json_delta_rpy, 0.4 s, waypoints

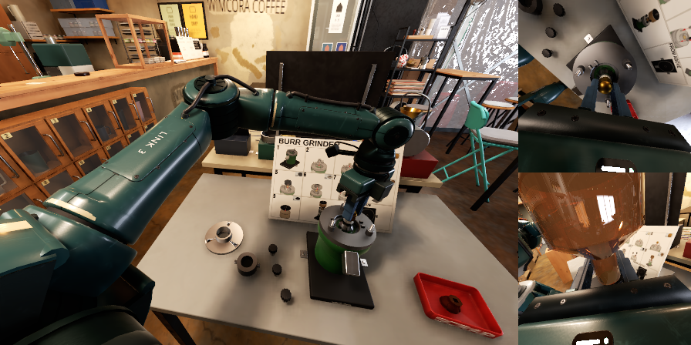R 478 -301 313, 17 98 1, 98 -17 0, 42. L 484 -5 203, 0 0 -100, 85 -52 0, 24. Base. Head 29 35. Camera 107 42 532, 72 39 -57, 48 -88 0

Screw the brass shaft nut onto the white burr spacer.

{"right": {"position": {"x": -0.1, "y": 0.0, "z": 0.8}, "rotation": {"roll": 0.2, "pitch": -0.2, "yaw": -0.3}, "grip": 0.29}, "left": {"position": {"x": 1.2, "y": 1.0, "z": 0.1}, "rotation": {"roll": -0.2, "pitch": -0.4, "yaw": -51.2}, "grip": 0.13}, "base": {"forward": 0.5, "left": -0.1, "turn_left": 0.0}, "head": {"pan": -0.8, "tilt": -0.8}}
